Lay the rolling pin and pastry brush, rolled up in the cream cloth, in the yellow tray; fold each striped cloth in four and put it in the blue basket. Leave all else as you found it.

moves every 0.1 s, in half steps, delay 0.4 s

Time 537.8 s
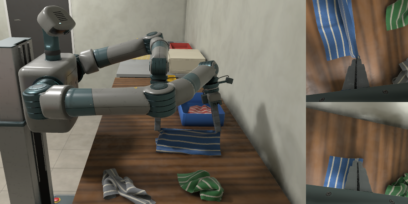C522 R574645526523596485499484401002e506588470 L508644523500599484499484401002e502569618

R498540536489500499500 L494544537489500499500
R498540536489500499500 L494544537489500499500
R499540538489500499500 L494544537487500500500
R497542540487500500500 L495546539488500501500
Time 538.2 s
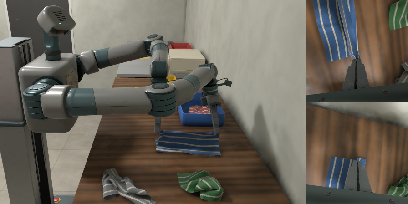C522 R574652532522595479500479402002e508591477 L508651529500598478499478402002e502575627

R497542540487500500500 L495546539488500501500
R499542538489500499500 L495544539490500501500e486542560
R499540538491500498500 L495542539492500500500e485538556
R497536534493500498500 L495536533494500500500e486528546
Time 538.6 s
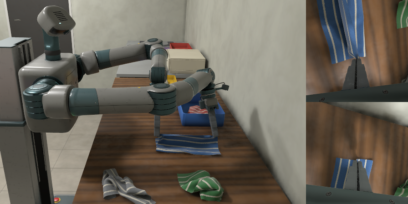C522 R574659538522594473499473404002e508594487 L508659535500596472499472404002e501582637

R498528528 L495530526496500499500e489526534
R499516517 L496518516
L498508507
hold
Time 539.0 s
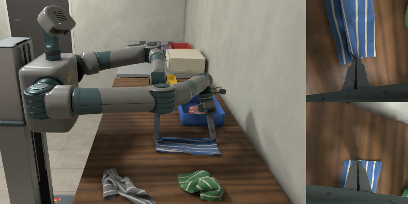C522 R574666544521592468499467406002e508598497 L507666541500594467499467406002e499588647

hold
R500496500502500499516 L498496501502500499516
R499492502 L497492503504500501500
R498488509506500500500 L498488509506500500500
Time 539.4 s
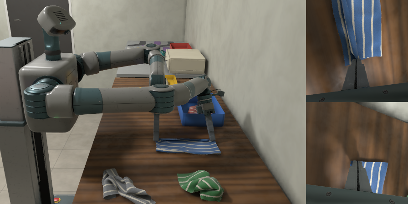C522 R574668547522592467499466406002e508599500 L507668544500594466499466406002e498590649

R496488516508498500500 L498488515509500502500
R497488520513498500500 L498490521513500500500
R498490521513500500500 L498492523513500500500
R498490521513500500500 L498490521513500500500
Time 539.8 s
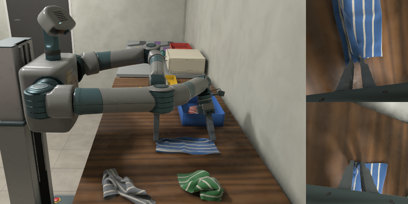C522 R574667547522592468499467406018e508599500 L507668544500595467499467405018e498589649

R497488520512500499500 L497488520513500500500
R497484520510500499500 L497484518511500501500
R498482515510500499500 L498482515510500499500
R497482511508500500500 L500482513508500500500
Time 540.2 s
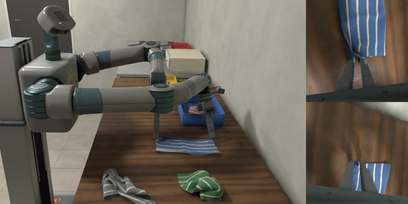C522 R574666551522594474499474404018e508599500 L507666548500596474499474404018e498586648

R496486509506500500500 L498486509
R497490505 L497490505504500501500
hold
hold
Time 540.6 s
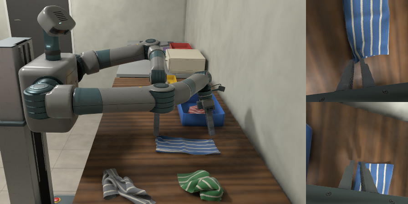C522 R574664554522595480499479402018e508598499 L507664551500598479499479402018e498582647

hold
R494492487504506499518 L502494501502492499518
R491486476508514500500 L506490505502484501500
R488478458513522500500 L511482509503472503500
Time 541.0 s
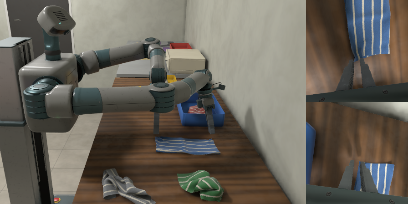C522 R574663554522596481499481402018e508597499 L507663552499598481499481402018e498581647

R484474446517530501500 L514478513504464505500
R481472441519534501500 L517474516504458507500
R480470439519536501500 L519474515506456507500
R478472440519536501500 L519476515506456507500
R479476442518538503500 L520478513506456507500
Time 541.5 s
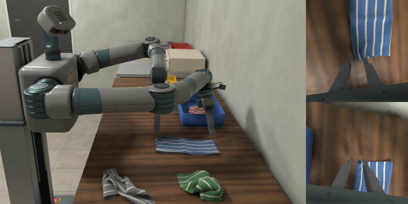C522 R573661551521596484492485401036e509597491 L509661553500598482509482402036e497579647

R477482448516540504500 L523482508506458505500e499480490
R474488455514542504500 L526486505504458505500e500482487
R472492460512542505500 L529490500504458505500
R470494463510542505500 L529492500504458505500
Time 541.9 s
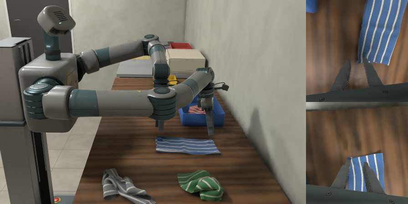C522 R570656541519598490472496404036e508596476 L512657555500599485534486407036e496576647

R471494465510542505500 L529494498505460503500
R472496467510544505500 L529494498505460503500
R471496465510544505500 L529494498503460503500
R471496465510544505500 L530494497503460503500
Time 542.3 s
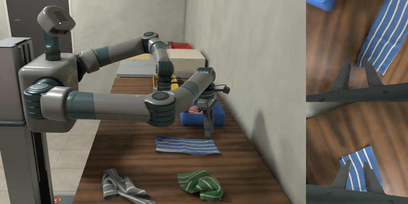C522 R566654533515599494450503414036e506597467 L517655556500599487556489418036e496573645

R471496465510542505500 L530494497503460503500
R470496467510542505500 L530494497503460503500
R470496467510542505500 L530494497503460503500
R468496468510544505500 L530496497503460503500
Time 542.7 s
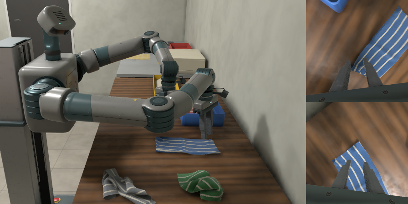C522 R561654528511599497430506429036e505598460 L522655556501599490573493433036e497572642

R465500473509544508500 L531498493503460503500
R460506478509544508500 L532504489503460503500
R455512488507544508500 L534510482503460503500
R450518494504544507500 L535516477503460503500
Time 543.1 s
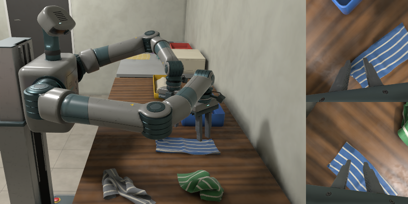C522 R557654522508600501415507448036e502600452 L527654555500600492587496451036e498571639

R446520499505544509500 L536520473501460502500
R446522499505542509500 L536522473501460502500
R451520502504536507500 L533520476500466500500
R461516501502530506500 L526516482500472500500
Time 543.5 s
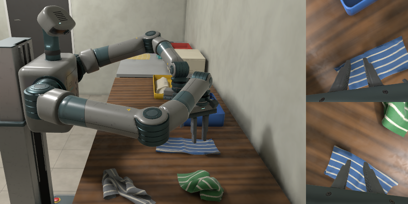C522 R550655519505600504404505472036e500603447 L533655553500600494596499472036e500571633

R473508502 L516508489
R486502502 L507502496500492500500
R494498502501502502500
R497498503
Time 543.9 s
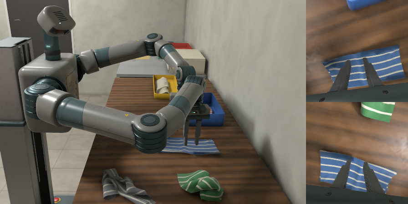C522 R542659519501600506400502495036e498606443 L539659548499600494600500494036e502574626

hold
hold
R498498501
hold
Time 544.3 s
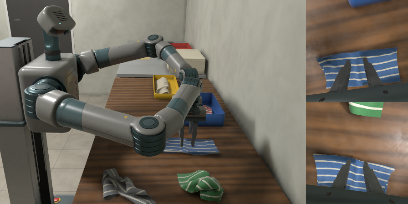C522 R540659519500600506400500501036e498607442 L540660547500600494600500499036e502574625

R499498502 L499498502
hold
hold
L497498503
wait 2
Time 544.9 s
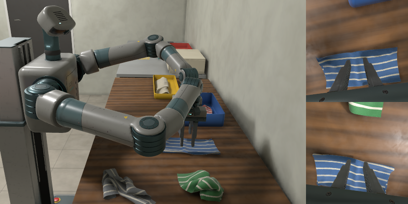C522 R540660519500600506400500501036e498607443 L540660547500600494600500499036e502574625

hold
R497520503 L498522501
R497542503 L496544499
R497558503 L496558499
R499554502 L495552497
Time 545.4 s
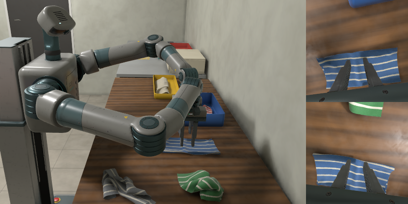C522 R540660519500600506400500501036e498607443 L540660548500600494600500499036e502574626

R499534502 L496532499
hold
L496504501
R498504501
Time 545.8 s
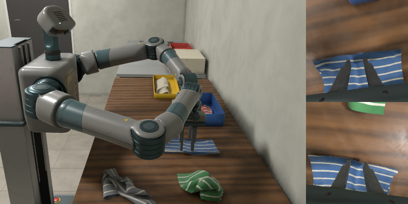C522 R540667520500600506400500501036e498611443 L540667547499600494600500499036e503578625

hold
hold
hold
R498500501 L498500501
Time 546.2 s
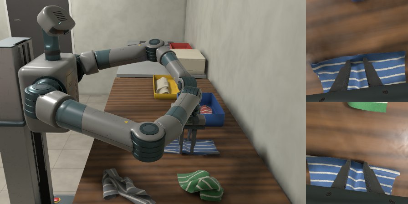C522 R540670520500600506400500501036e498612443 L540670547500600494600500499036e503580625

R498504501 L499504502
R498508501 L499508502
R499510502 L498508501
R499510502 L498508501
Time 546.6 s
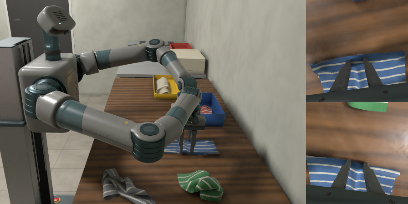C522 R540670520500600506400500501036e498612443 L540670547500600494600500499036e503580625

R498512501
R498510501
L499506502
R498508501
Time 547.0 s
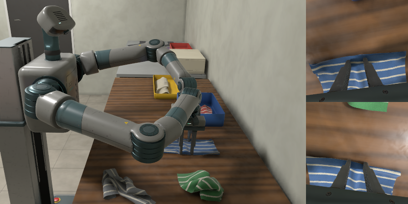C522 R540670520500600506400500501036e498613443 L540670547500600494600500499036e504580625

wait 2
R498508501499500498497 L498506501500500500497
R498506501
L498506501500500500497
R498506501500500500497
L499504502500500500497
